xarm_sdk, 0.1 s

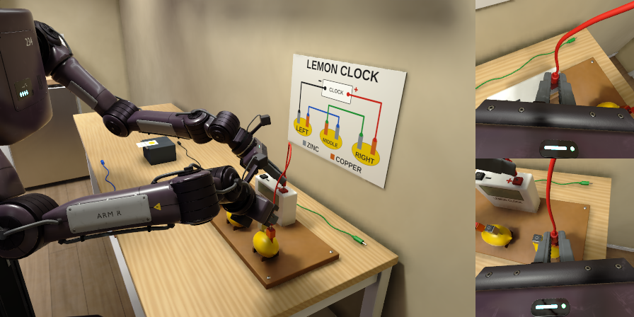R 674 -171 141, 57 47 -67, 64 -77 0, 11. L 735 -13 161, 73 -10 -68, -14 -99 0, 11. Base. Camera 533 -824 574, 9 91 -40, 99 -10 0
right.set_servo_cartesian([674.1, -171.0, 140.7, 179.9, -47.6, 39.6])
right.set_gripper_position(89)
left.set_servo_cartesian([734.6, -13.1, 161.2, 180.0, -47.4, -8.0])
left.set_gripper_position(89)
base.move(0.0, 0.0, 0.0)

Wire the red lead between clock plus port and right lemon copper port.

right.set_servo_cartesian([673.2, -171.1, 132.9, 179.9, -47.6, 39.5])
right.set_gripper_position(3)
left.set_servo_cartesian([734.4, -12.7, 153.7, 180.0, -47.4, -8.0])
left.set_gripper_position(0)
